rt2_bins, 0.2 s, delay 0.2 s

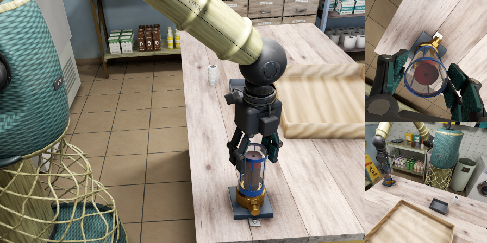R 768 -316 1015, -1 0 -100, 89 45 0, 70. Camera 676 -892 1511, -9 82 -57, 100 7 -5

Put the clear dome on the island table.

0 128 128 129 129 128 42 96
